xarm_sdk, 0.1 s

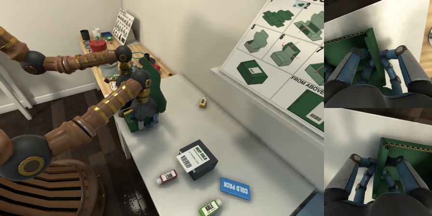R 657 -106 20, 0 0 -100, 57 82 0, 8, tips 0 -15 173, 13 4 172, 1 13 172, -13 -6 170. L 658 112 33, 0 0 -100, -51 86 0, 7, tips 0 15 172, 15 -3 173, 2 -11 171, -17 6 172. Base. Camera 478 -599 651, 36 62 -70, 88 -47 3
right.set_servo_cartesian([657.3, -106.1, 20.0, 179.9, 0.3, 145.0])
right.set_gripper_position(35)
right.move_thumb(0.0, -14.9, 173.4)
right.move_index(13.0, 4.3, 171.8)
right.move_middle(1.1, 12.7, 171.5)
right.move_ring(-13.0, -5.9, 170.2)
left.set_servo_cartesian([657.9, 111.9, 32.7, -179.8, 0.1, -149.4])
left.set_gripper_position(29)
left.move_thumb(0.0, 15.4, 172.3)
left.move_index(14.8, -3.3, 173.0)
left.move_middle(1.6, -10.8, 171.4)
left.move_ring(-17.0, 5.6, 171.8)
base.move(0.0, 0.0, 0.0)

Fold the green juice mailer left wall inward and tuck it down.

right.set_servo_cartesian([656.1, -105.9, 11.5, 179.9, 0.1, 144.9])
right.set_gripper_position(0)
right.move_thumb(0.0, -6.1, 168.3)
right.move_index(-1.5, 0.0, 163.5)
right.move_middle(0.4, -1.7, 162.9)
right.move_ring(-2.1, 0.1, 164.1)
left.set_servo_cartesian([657.8, 111.4, 24.1, -179.8, 0.0, -147.4])
left.set_gripper_position(2)
left.move_thumb(0.0, 6.4, 167.3)
left.move_index(-3.3, -0.4, 161.9)
left.move_middle(0.6, 4.2, 162.4)
left.move_ring(-1.9, -0.4, 163.5)
base.move(0.1, 0.0, 0.0)
